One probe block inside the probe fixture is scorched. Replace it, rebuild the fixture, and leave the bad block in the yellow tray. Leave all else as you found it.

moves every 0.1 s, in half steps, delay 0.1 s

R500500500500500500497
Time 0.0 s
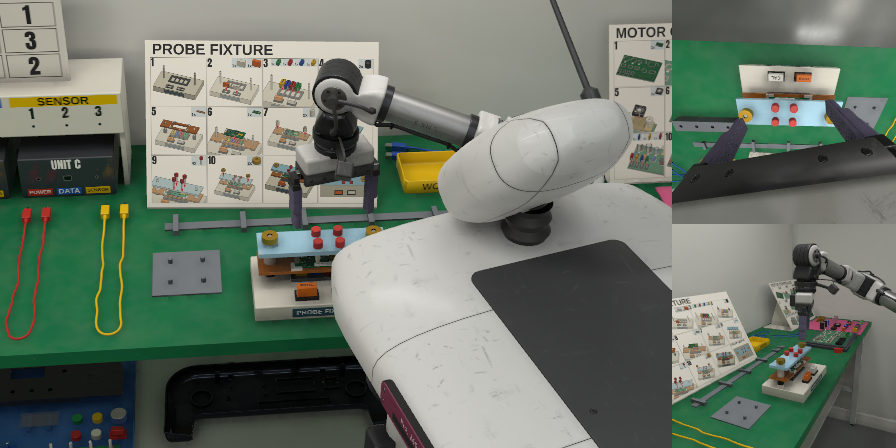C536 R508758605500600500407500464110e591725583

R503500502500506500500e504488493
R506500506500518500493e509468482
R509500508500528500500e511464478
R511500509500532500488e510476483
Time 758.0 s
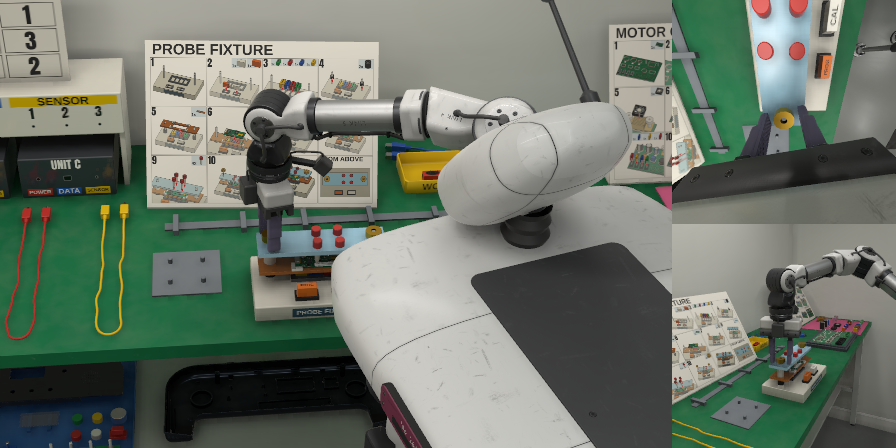C536 R483774611500600501535501406038e567703580

R500500500500438500500
R500500500500438500500
R500502500500438500500
R500500500500438500500
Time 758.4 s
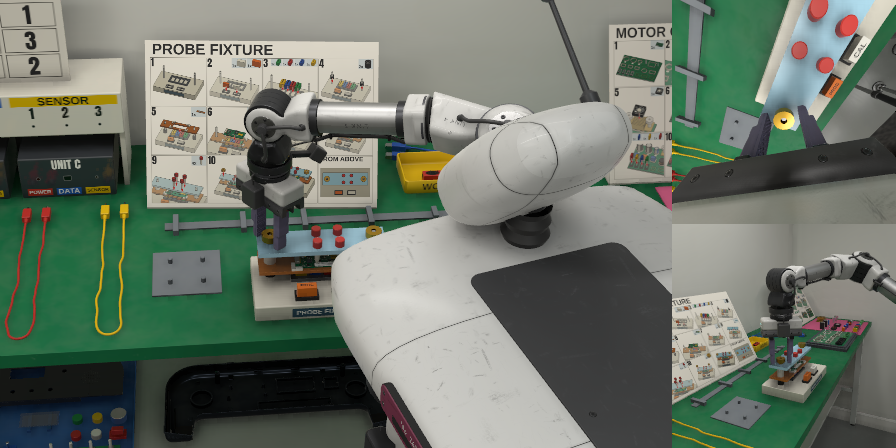C536 R483774611499600500573501431038e569707582

R500500500500438500500
R500500500500438500500
R500500500500438500500
R500500500500438500500
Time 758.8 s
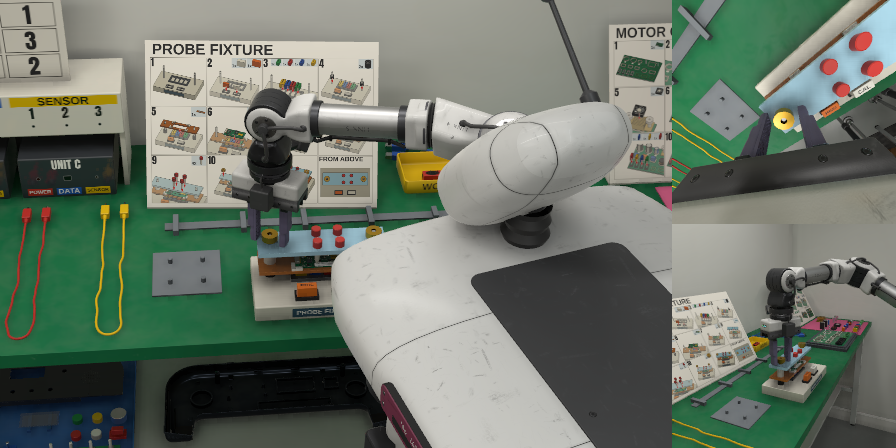C536 R483774611499600500596501471038e570712585

R500500500500438500500
R500500500500438500500
R500502500500438500500
R500500500500438500500
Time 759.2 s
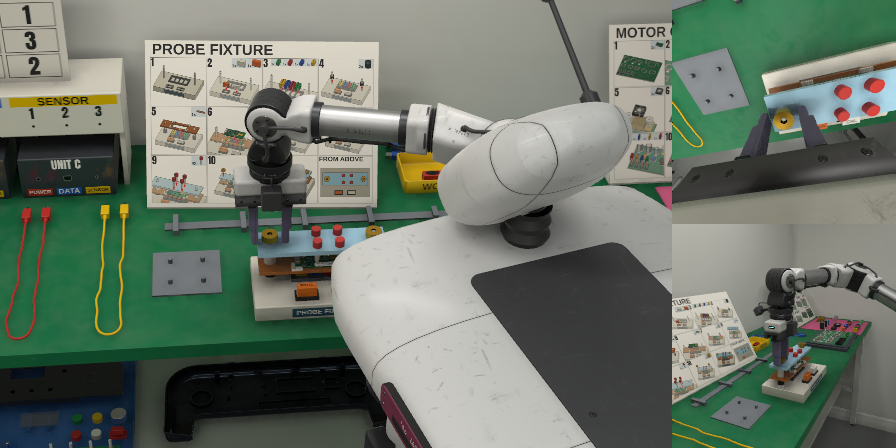C536 R483774611499600499598501517038e570716587

R498500499500438500500
R500500500500438500500
R500500500500438500500
R500500500500438500500
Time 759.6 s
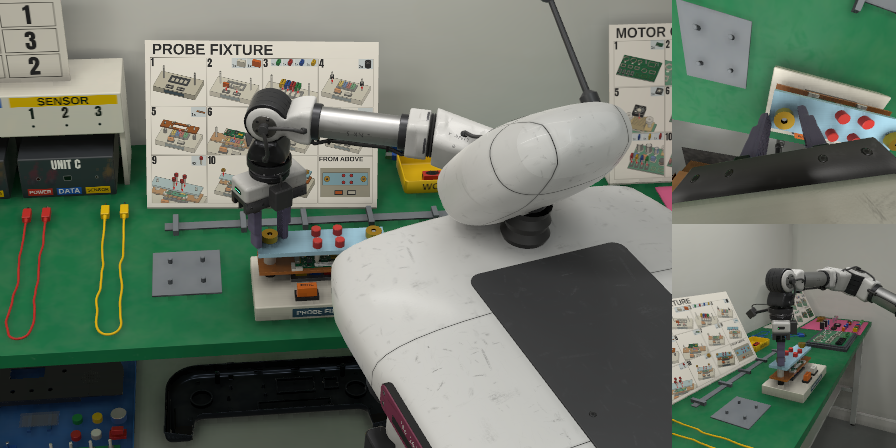C536 R483774611499600499580501560038e570720588

R500500500500438500500
R500500500500438500500
R500500500500438500500
R500500500500438500500
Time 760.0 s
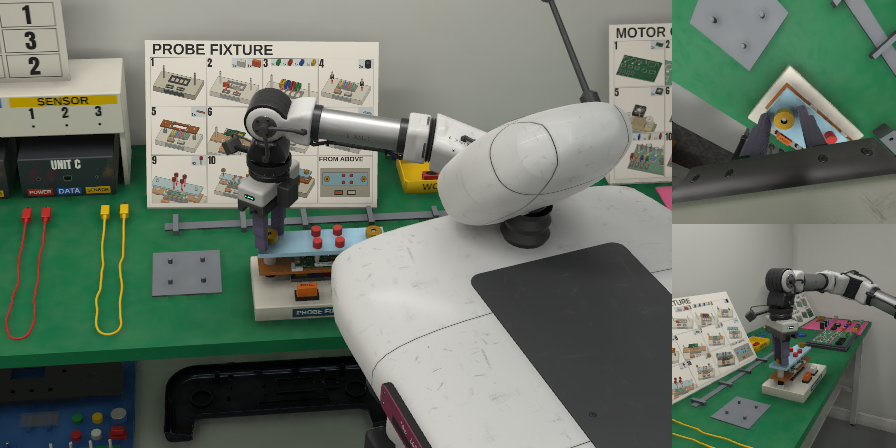C536 R483774611500600499545501589038e570724590

R500502500500438500500
R500500500500438500500
R500500500500436500500
R500500500500438500500
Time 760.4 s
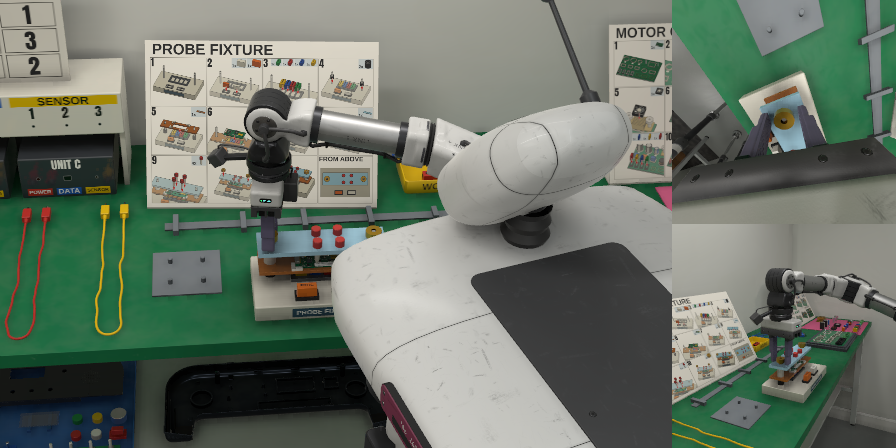C536 R483774611500600499500501600038e570727591

R500500500500452500500
R500500500500476500500
hold
hold
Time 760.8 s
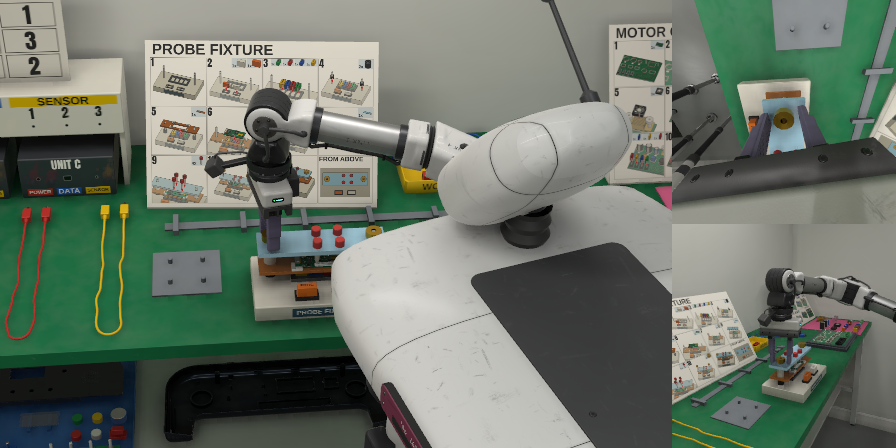C536 R483774611500600499472501596038e570729592

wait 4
R500500500500500500497
hold
hold
R500500500500500500497
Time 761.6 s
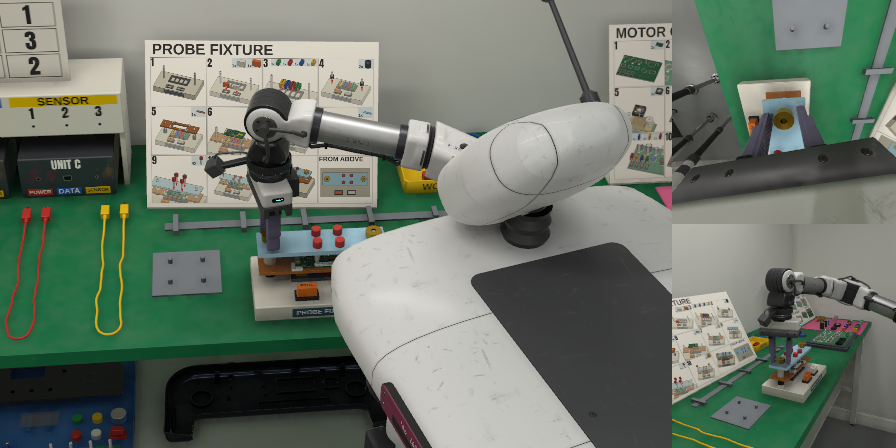C536 R483774611500600499472501596035e570729592

hold
R500500500500500500497
hold
R500500500500500500497
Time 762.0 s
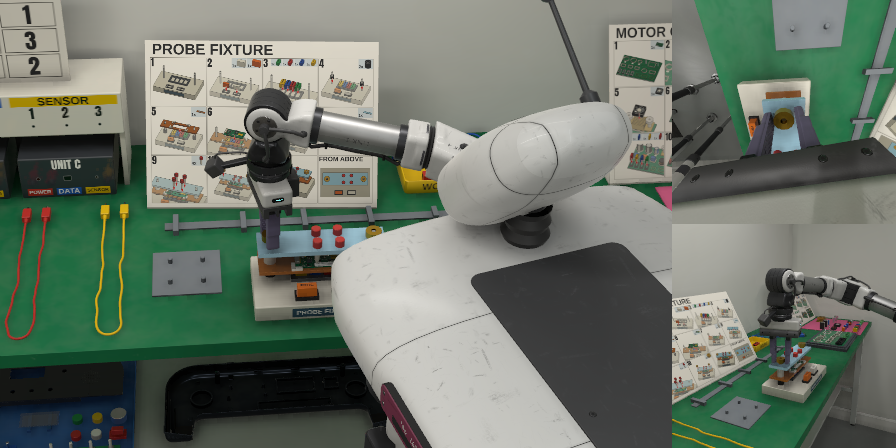C536 R483774611500600499472501596029e570729592

hold
R500500500500500500497
hold
R500500500500500500497
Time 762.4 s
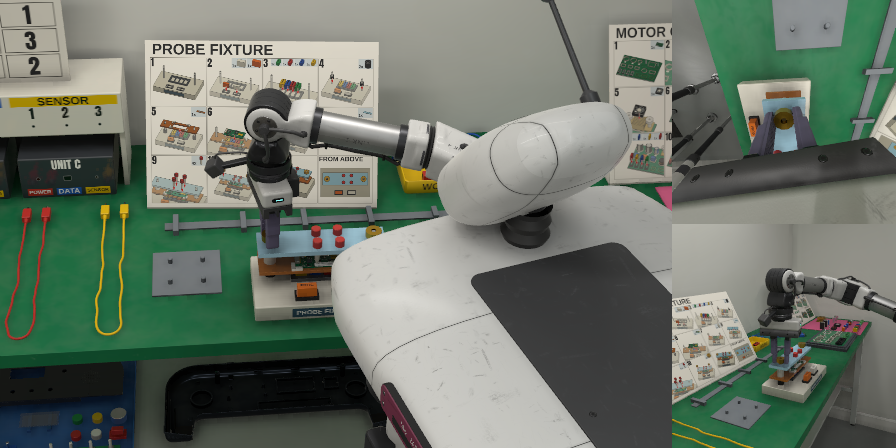C536 R483774611500600499472501596024e570729592

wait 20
R500500500500518500500
R500500500500550500500
R500500500500572500500
R500500500500580500500
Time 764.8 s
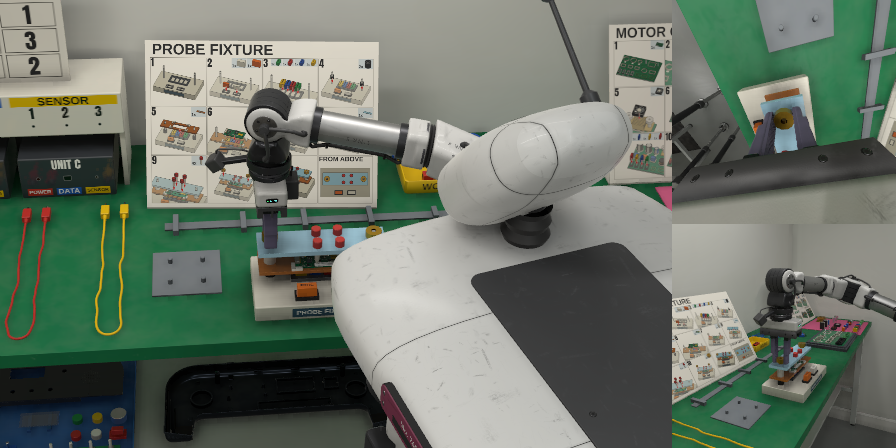C536 R483774611500600499496501600024e570728591

R500500500500580500500
R500500500500580500500
R500500500500580500500
R500500500500580500500
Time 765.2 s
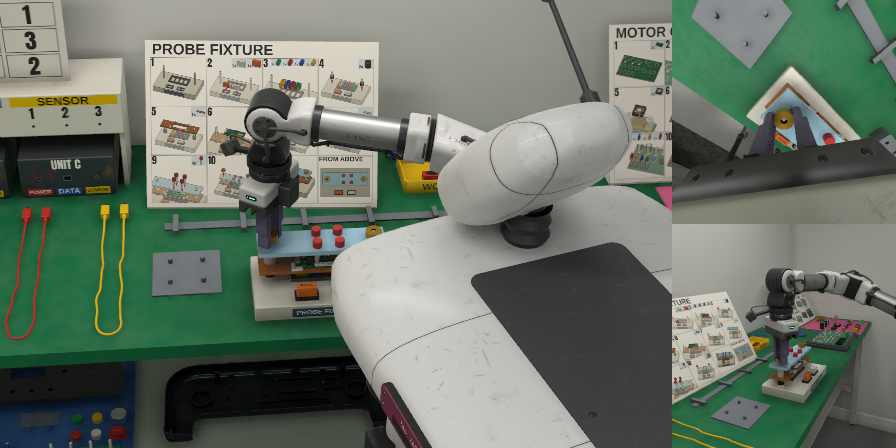C536 R483774611500600499553501585024e570724590

R500500500500582500500
R500500500500582500500
R500500500500580500500
R500500500500580500500
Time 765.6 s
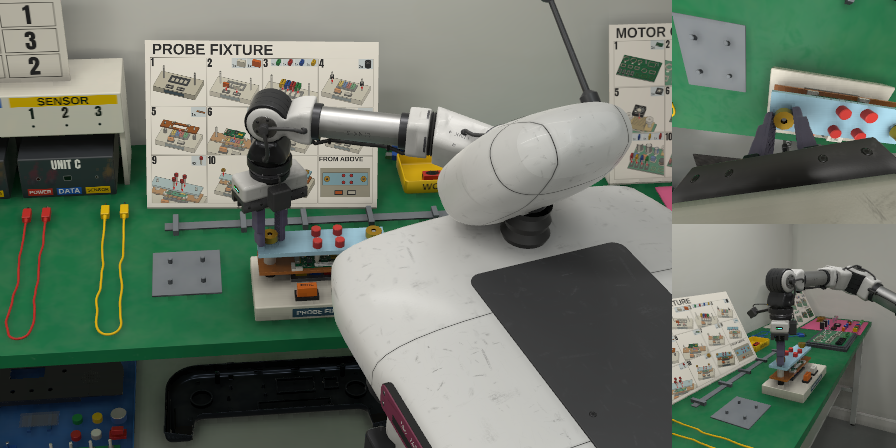C536 R483774611499600500592501540024e570719588

R500500500500580500500
R500500500500580500500
R500500500500580500500
R500500500500580500500
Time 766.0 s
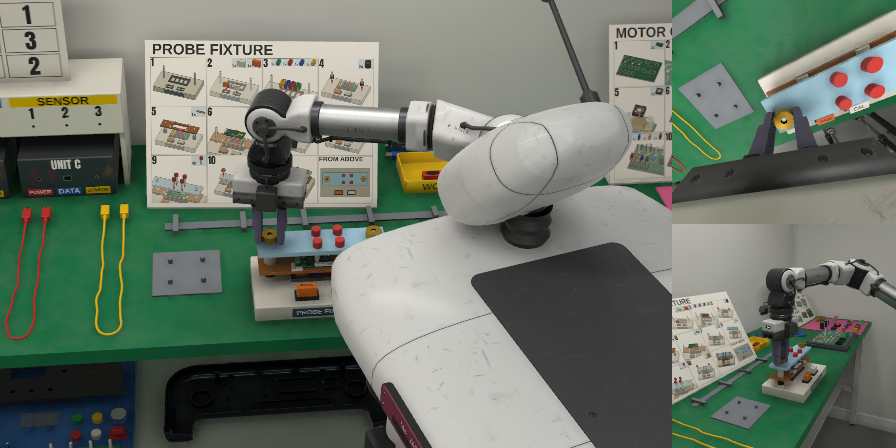C536 R483774611499600500598501482024e570713585

R500500500500580500500
R500500500500580500500
R500500500500580500500
R500500500500580500500
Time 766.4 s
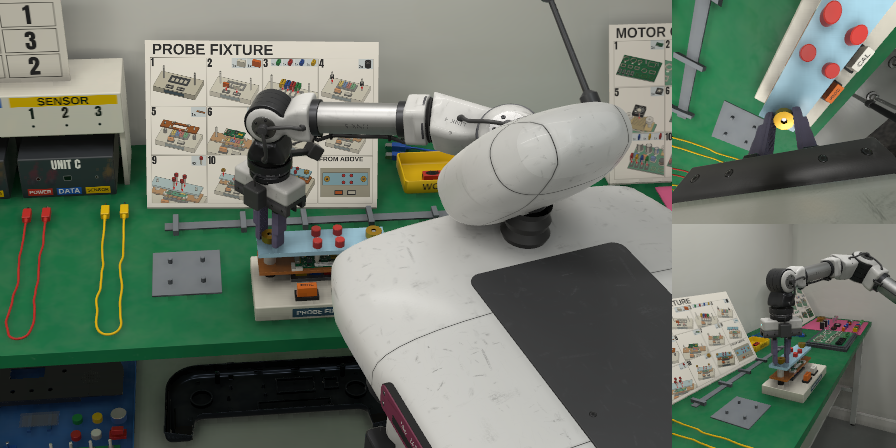C536 R483774611499600500571501430024e569707582

R500500500500580500500
R500500500500564500500
R500500500500532500500
hold
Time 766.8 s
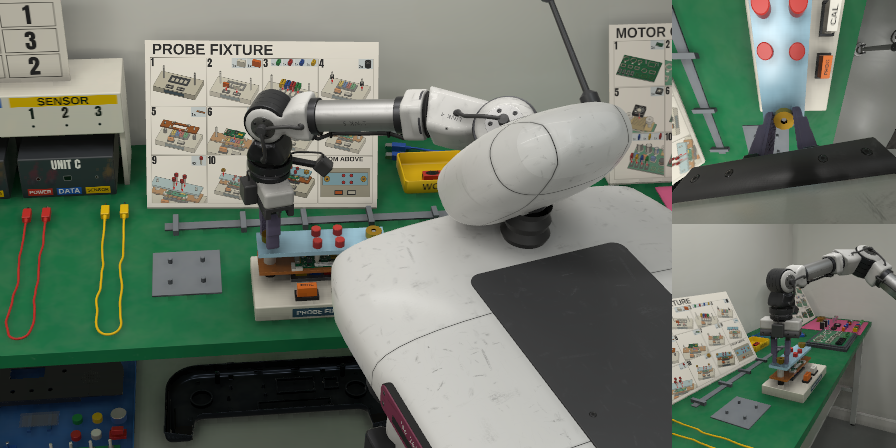C536 R483774611499600501528501404024e567703580

hold
R500500500500500500514
hold
hold
hold
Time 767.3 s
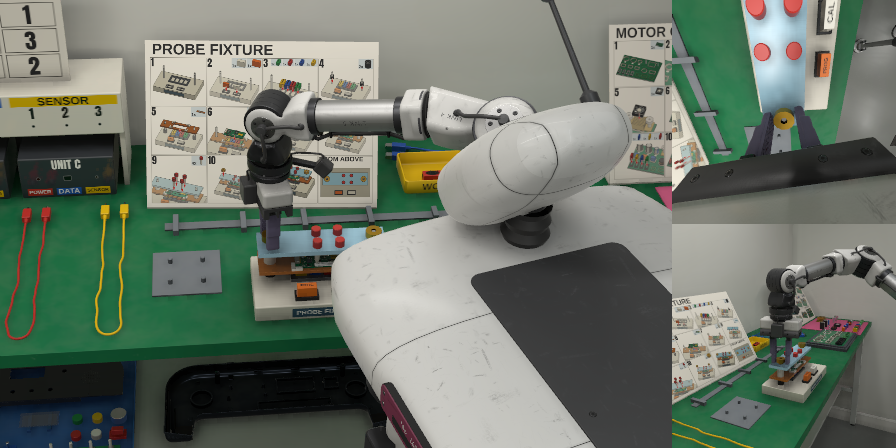C536 R483774611499600501527501404037e567703580

hold
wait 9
R500500500500486500500
R500500500500462500500
R500500500500444500500
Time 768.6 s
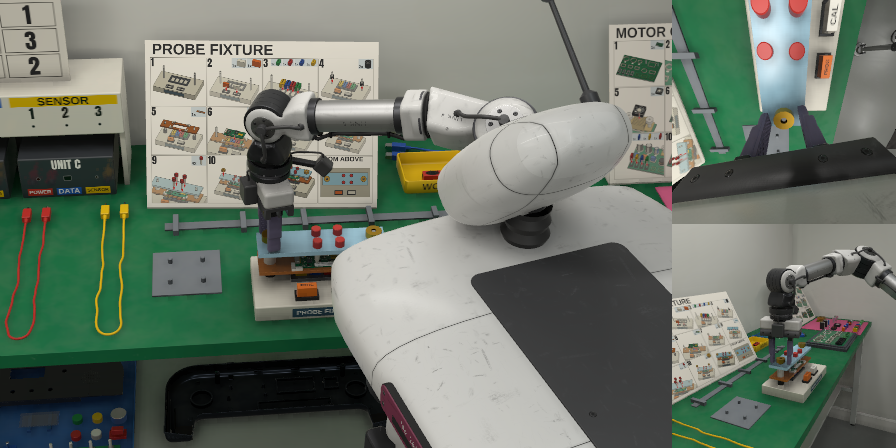C536 R483774611499600501535501406038e567703580

R500500500500438500500
R500500500500438500500
R500502500500438500500
R500500500500438500500
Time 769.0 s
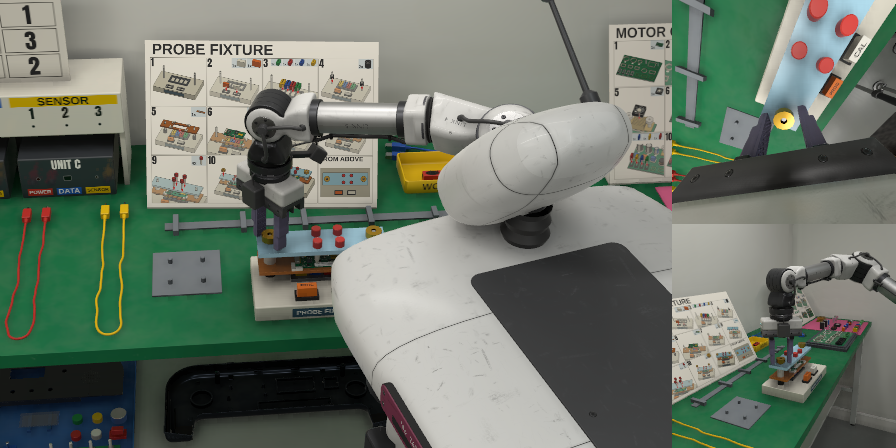C536 R483774611499600500572501431038e569707582

R500500500500438500500
R500500500500438500500
R500500500500438500500
R500500500500438500500
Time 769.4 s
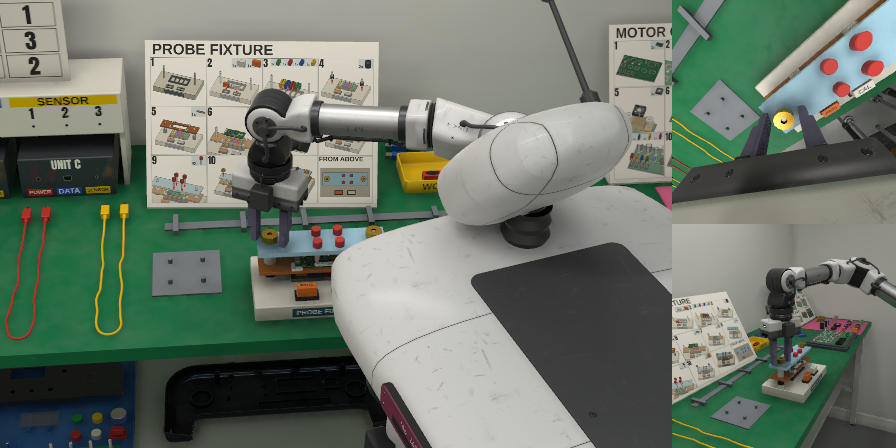C536 R483774611499600500596501471038e570712585

R500500500500438500500
R500500500500438500500
R498502499500438500500
R498500499500438500500
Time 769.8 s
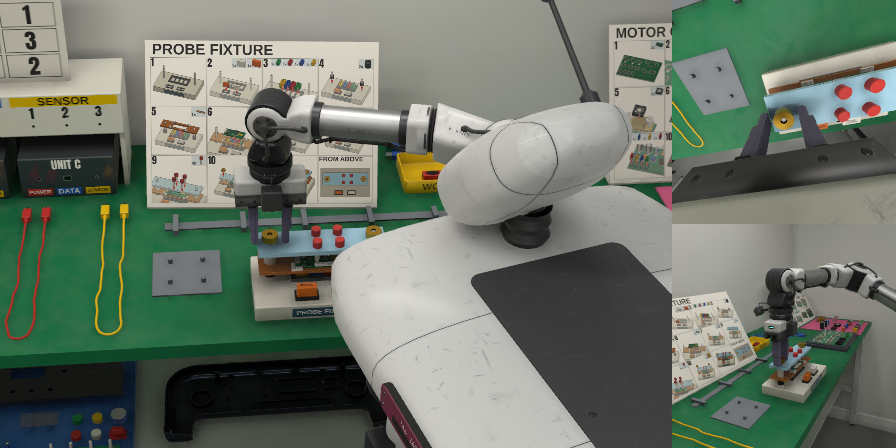C536 R483774611499600499599501517038e570716587

R501500498500438500500
R503500499500438500500
R500500500500438500500
R500500500500438500500
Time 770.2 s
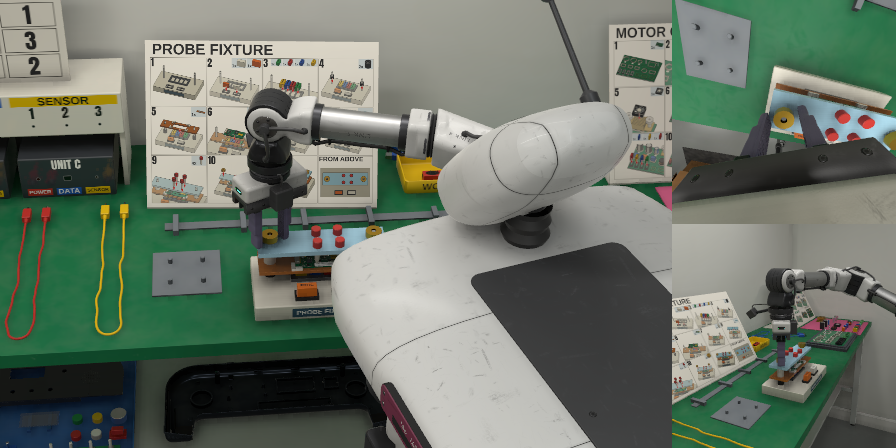C536 R483774611499600499581501559038e571720588

R500500500500438500500
R502500501500438500500
R500502500500438500500
R500502500500438500500
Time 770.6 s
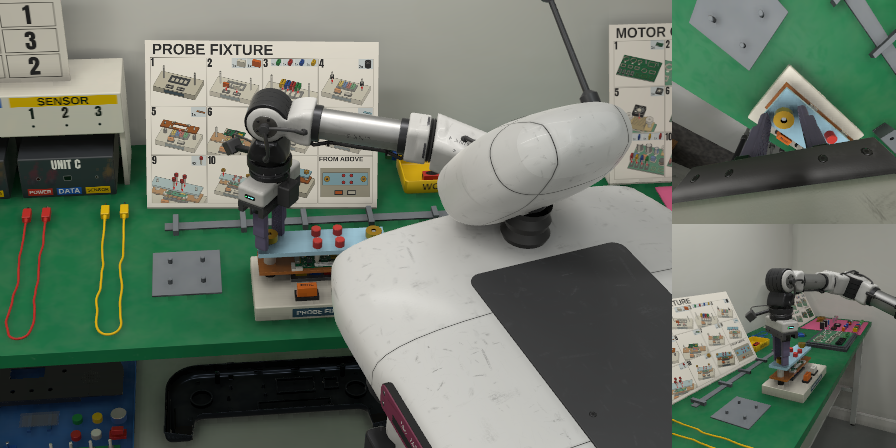C536 R483774611500600499545501589038e570724590

R500500500500436500500
R500498500500438500500
R500500500500438500500
R497502501500438500500
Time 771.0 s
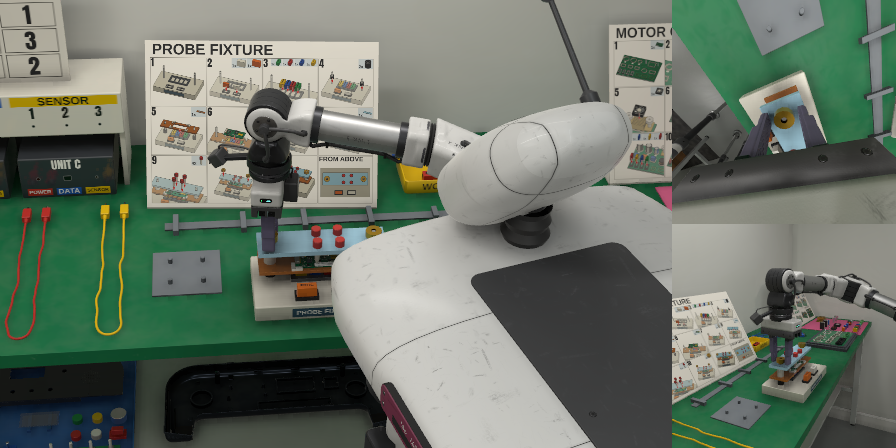C536 R483774611500600499500501600038e570727591

R500500500500452500500
R500500500500476500500
R500500500
hold
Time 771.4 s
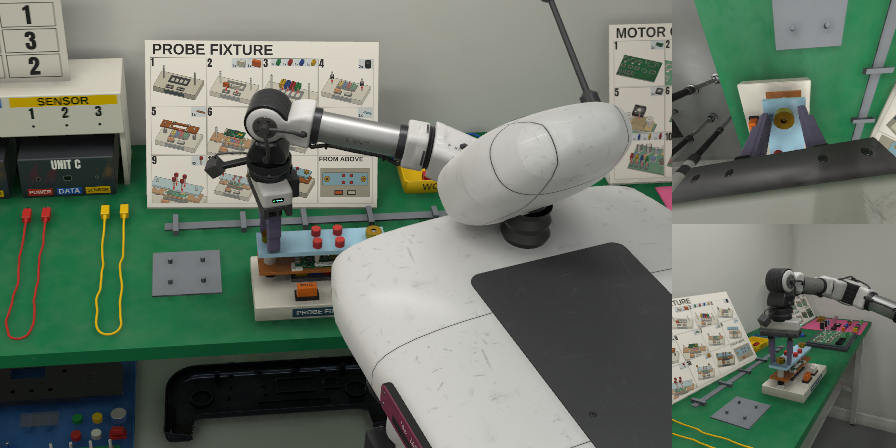C536 R483774611501600499472501596038e570729592

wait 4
R500500500500500500497
hold
hold
hold
R501500498500500500497
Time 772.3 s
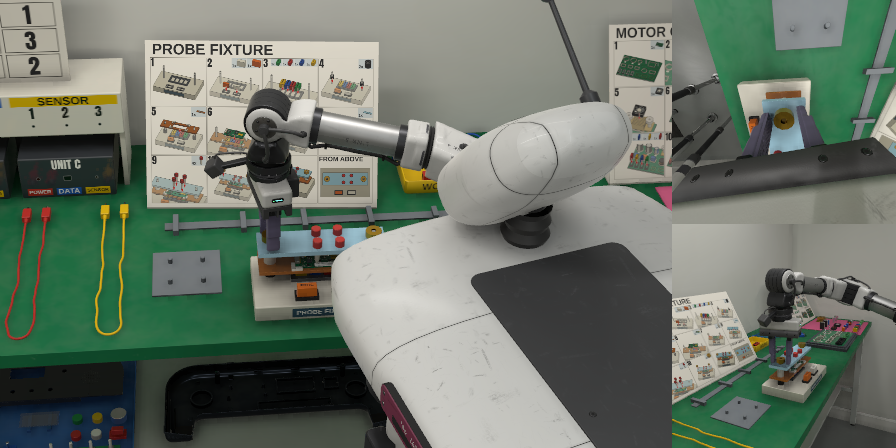C536 R483774611501600499473501596035e570729592

hold
R500500500500500500497
hold
R500500500500500500497
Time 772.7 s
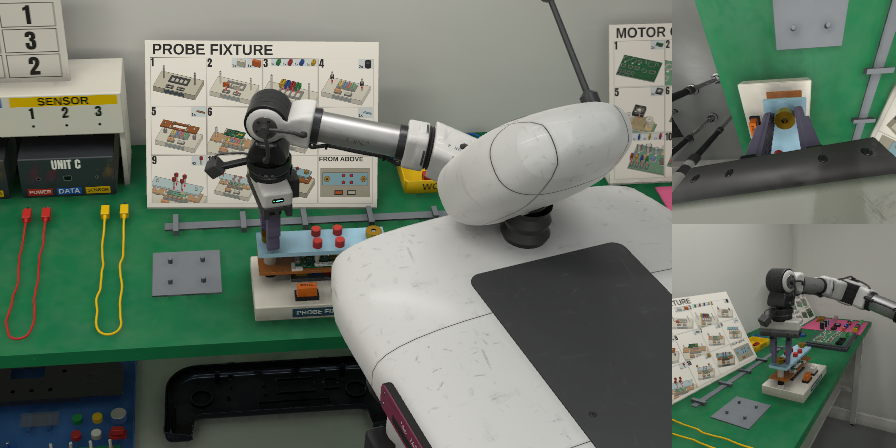C536 R483774611501600499473501596029e570729592

R500500500
R500500500500500500497
hold
R500500500500500500497
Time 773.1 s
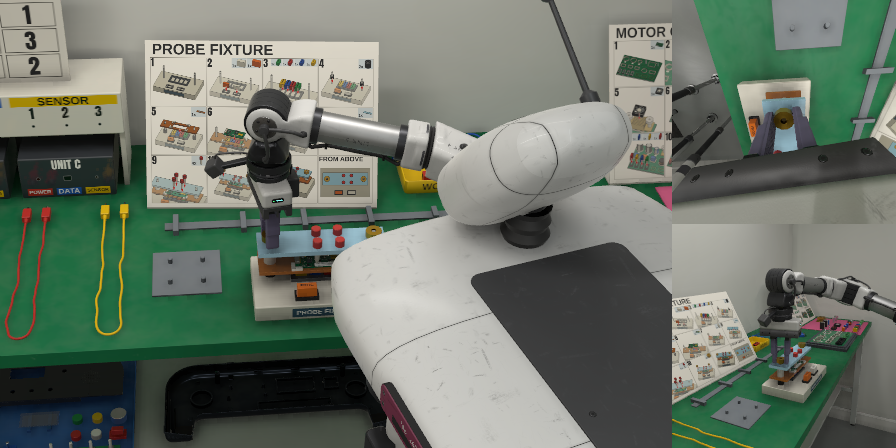C536 R483774611501600499473501596025e570729592

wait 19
R500500500500518500500
R500500500500550500500
R500500500500572500500
R500500500500580500500
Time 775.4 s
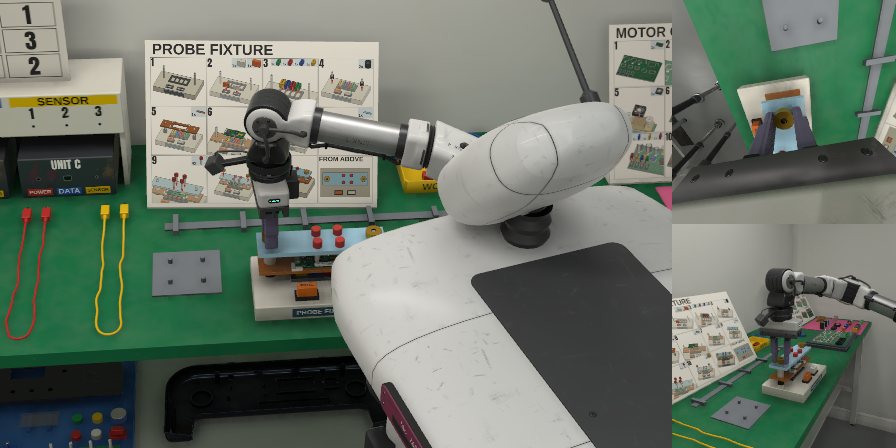C536 R483774611500600499489501599024e570728591

R500500500500580500500
R500500500500580500500
R500500500500580500500
R500500500500580500500
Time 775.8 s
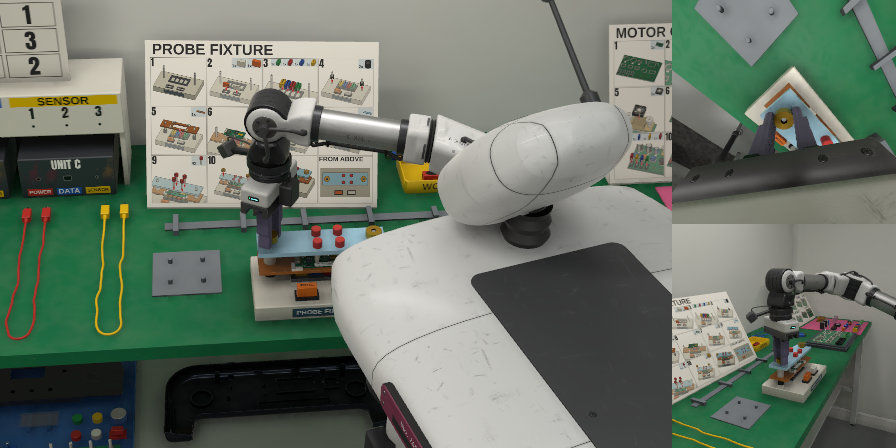C536 R483774611500600499546501589024e570724590

R500500500500580500500
R500500500500582500500
R500500500500582500500
R500500500500580500500
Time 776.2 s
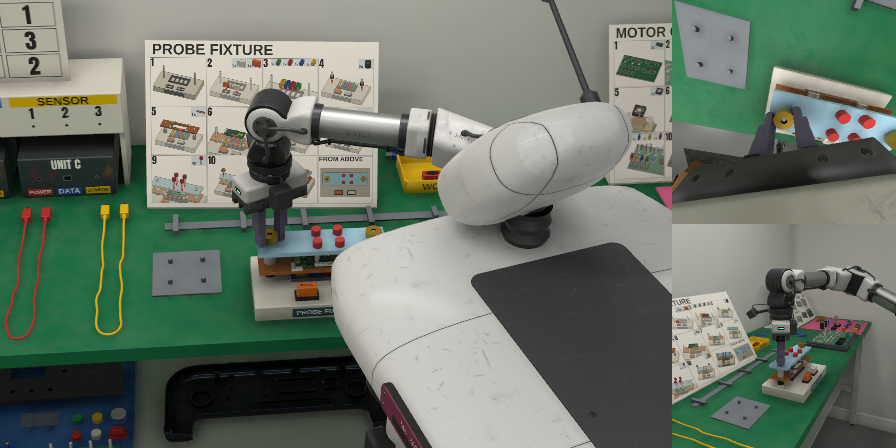C536 R483774611499600499588501547024e570719588

R500500500500580500500
R500500500500580500500
R500500500500580500500
R500500500500580500500
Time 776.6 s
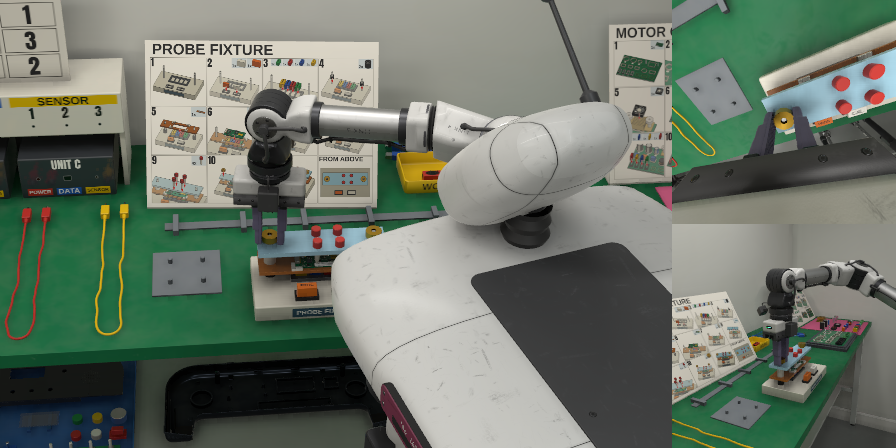C536 R483774611499600500599501489024e570714586

R500500500500580500500
R500500500500580500500
R500500500500580500500
R500500500500580500500
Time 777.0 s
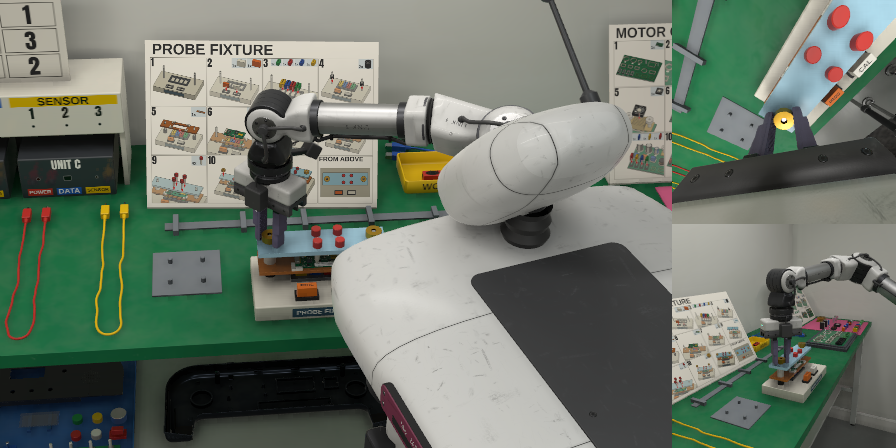C536 R483774611499600500576501435024e569707582

R500500500500580500500
R500500500500564500500
R500500500500532500500
hold
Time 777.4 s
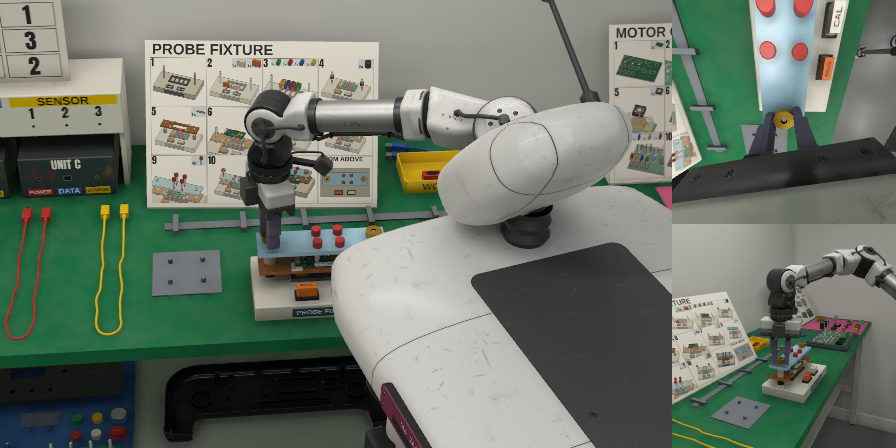C536 R483774611499600501531501405024e567703580

hold
R500500500500500500514
hold
hold
hold
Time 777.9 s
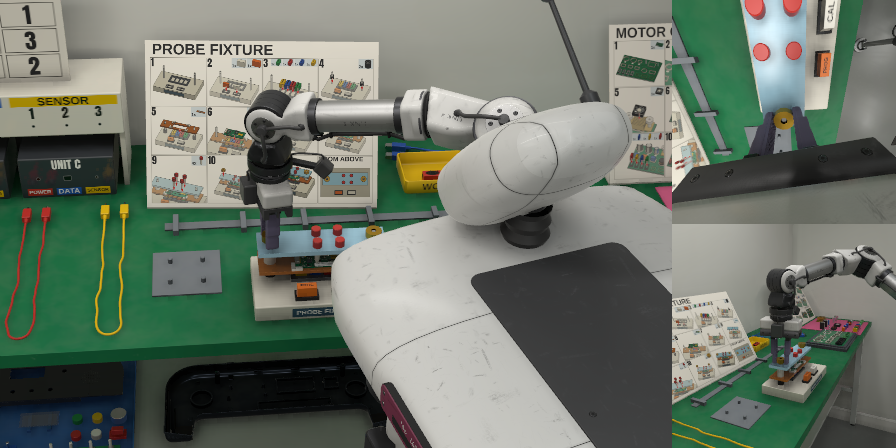C536 R483774611499600501527501404030e567703580

hold
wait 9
R500500500500486500500
R500500500500462500500
R500500500500444500500
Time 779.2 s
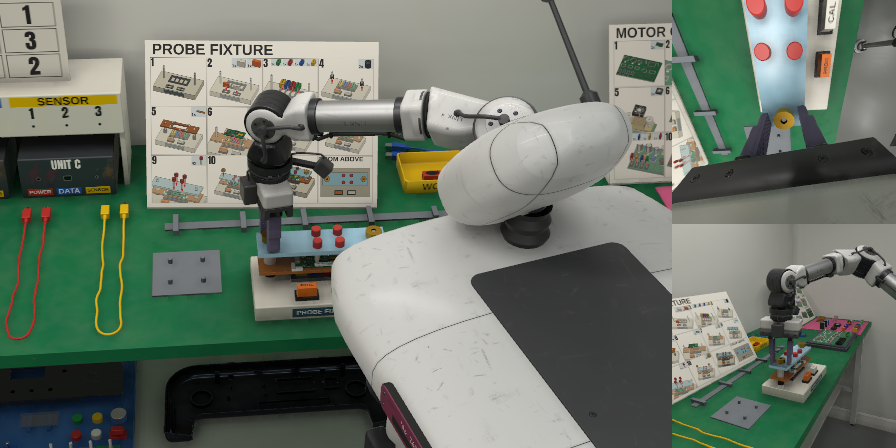C536 R483774611499600501531501405038e568703580

R500500500500438500500
R500500500500438500500
R500502500500438500500
R500500500500438500500
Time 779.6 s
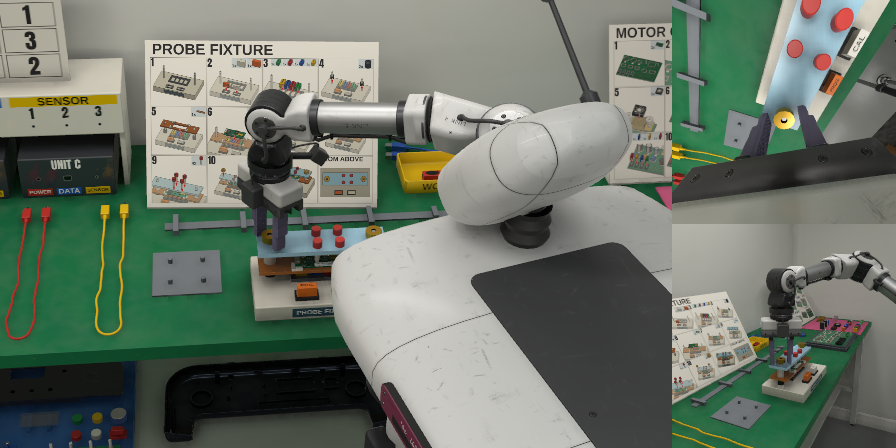C536 R483774611499600500568501427038e569707582

R500500500500438500500
R500500500500438500500
R500500500500438500500
R500500500500438500500
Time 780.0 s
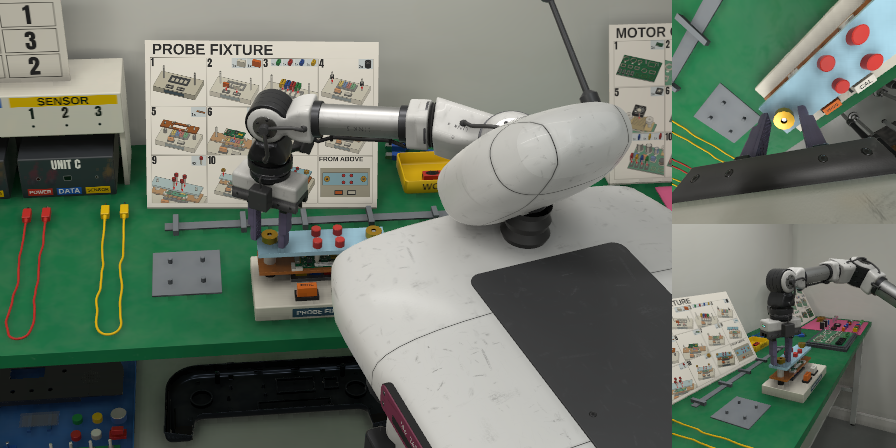C536 R483774611499600500594501465038e570712585

R500500500500438500500
R500500500500438500500
R501502498500438500500
R501500498500438500500
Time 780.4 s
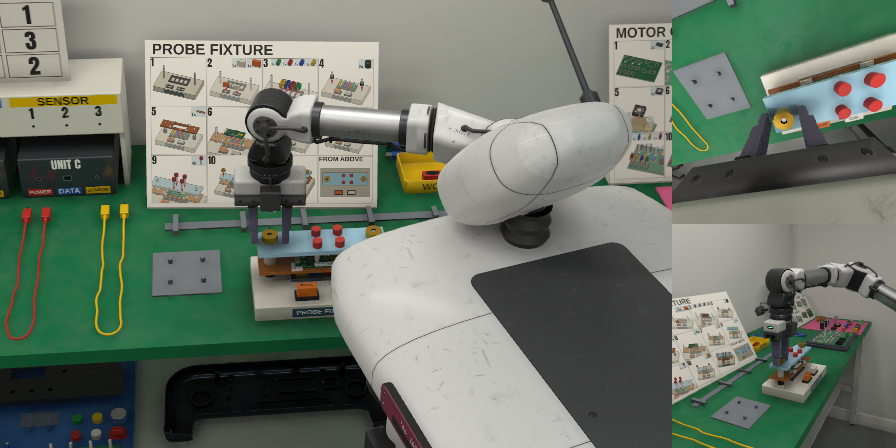C536 R483774611499600499599501511038e570716587

R500500500500438500500
R498500499500438500500
R498500499500438500500
R500500500500438500500
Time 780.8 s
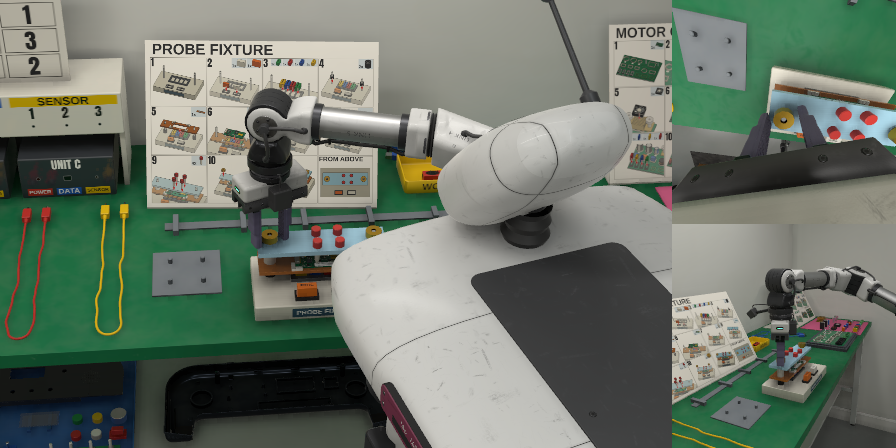C536 R483774611499600499584501554038e570720589

R502500501500438500500
R500500500500438500500
R500500500500438500500
R500502500500438500500
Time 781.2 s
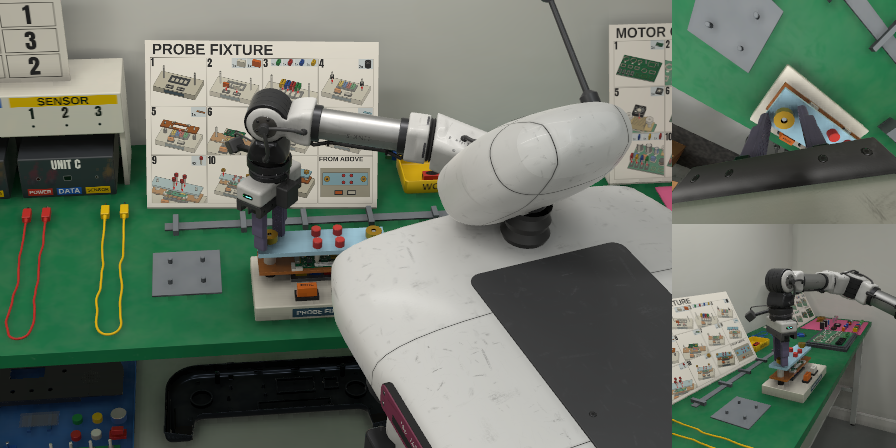C536 R483774611500600499551501586038e570724590

R501502503500438500500
R502500501500436500500
R500500500500436500500
R498500499500438500500
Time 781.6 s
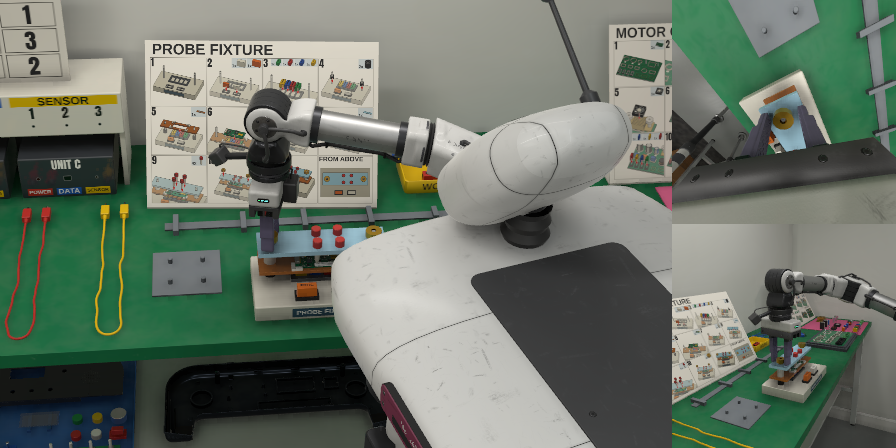C536 R483774611501600499506501600038e570727591

R500500500500452500500
R500500500500476500500
hold
hold
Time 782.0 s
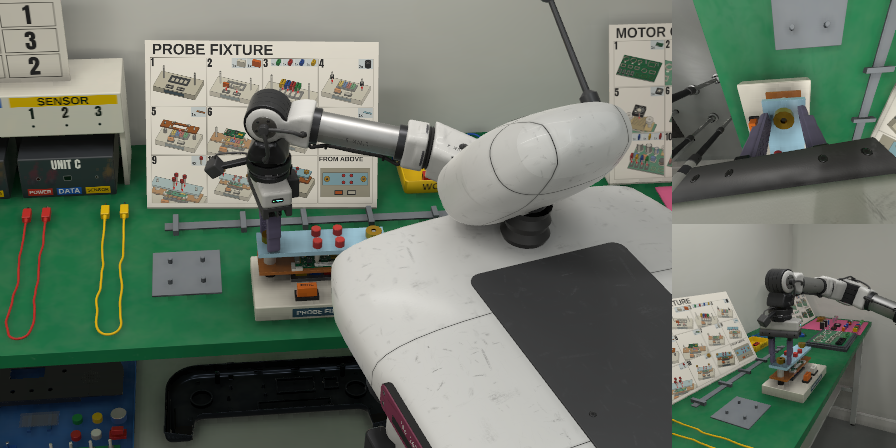C536 R483774611501600499473501596038e570730592

R501500498
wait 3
R500500500500500500497
hold
hold
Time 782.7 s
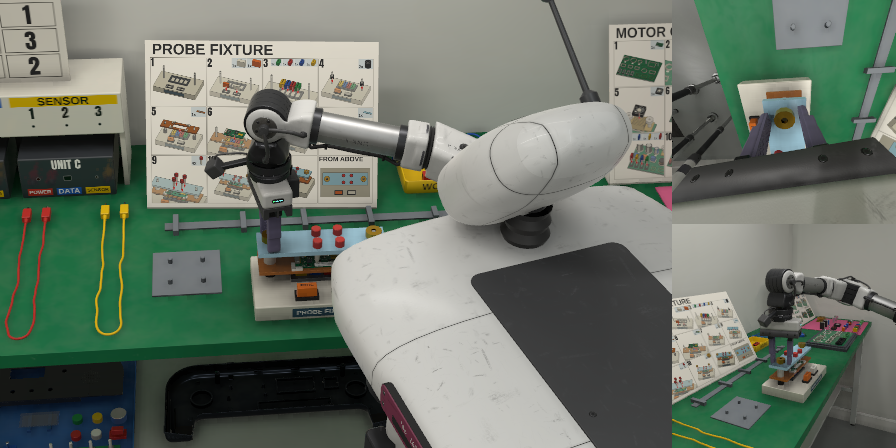C536 R483774611501600499473501596038e570730592

hold
R500500500500500500497
hold
R500500500500500500497
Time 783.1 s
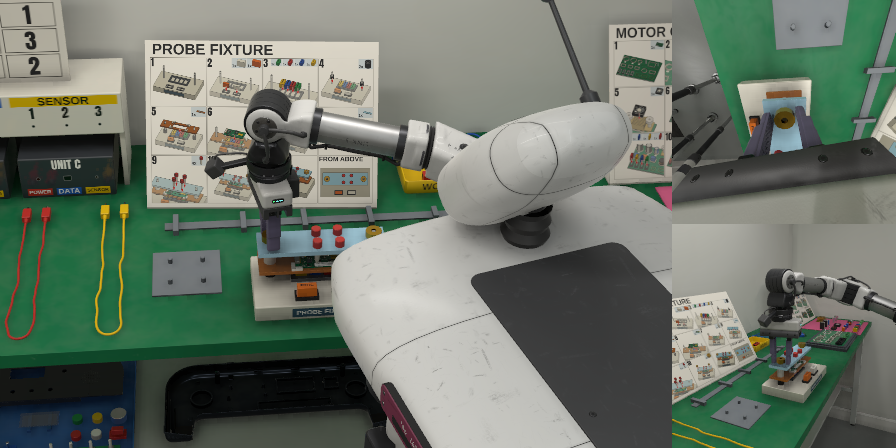C536 R483774611501600499473501596032e570729592

hold
R500500500500500500497
hold
R500500500500500500497
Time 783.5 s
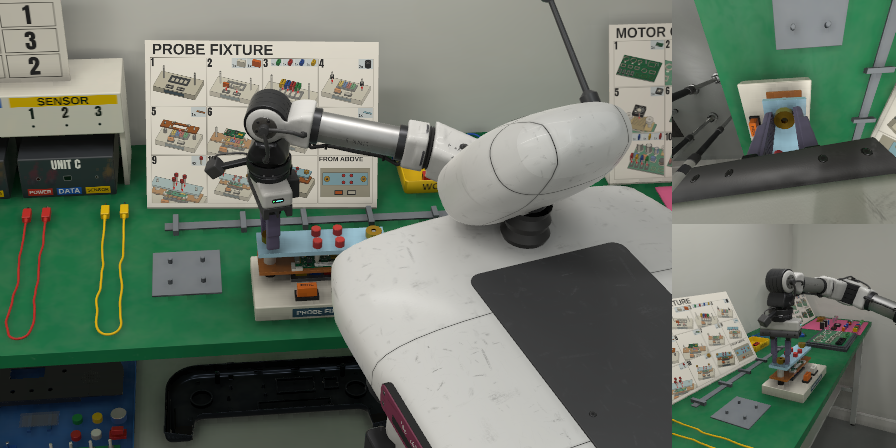C536 R483774611501600499473501596026e570729592

hold
R501500498500500500497
R500500500
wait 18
R500500500500518500500
R500500500500550500500
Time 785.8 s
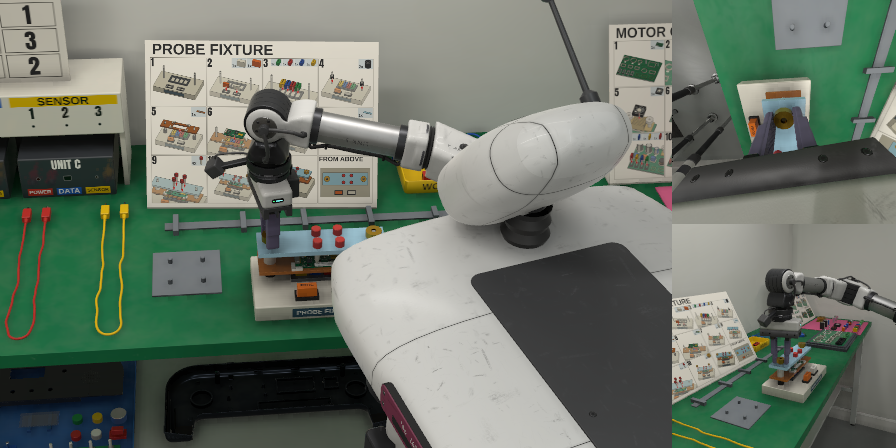C536 R483774611501600499473501596024e570729592

R500500500500572500500
R498500499500580500500
R498500499500582500500
R500500500500580500500
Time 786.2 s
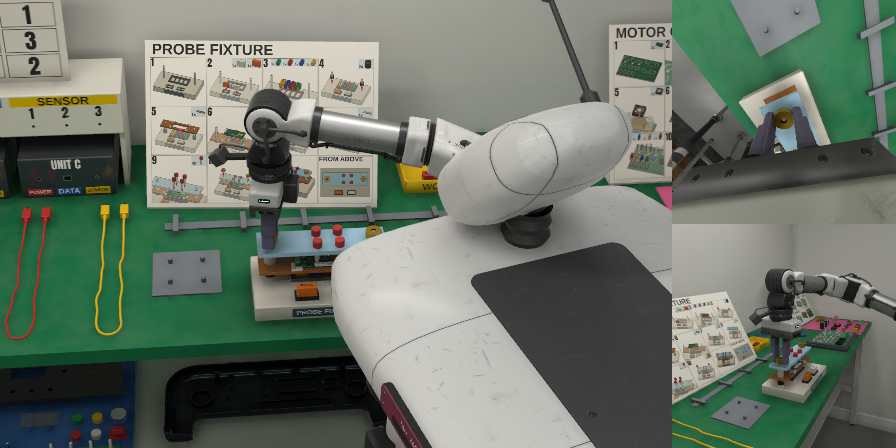C536 R483774611500600499519501598024e570726591

R500500500500580500500
R500500500500580500500
R498500499500580500500
R498500499500580500500
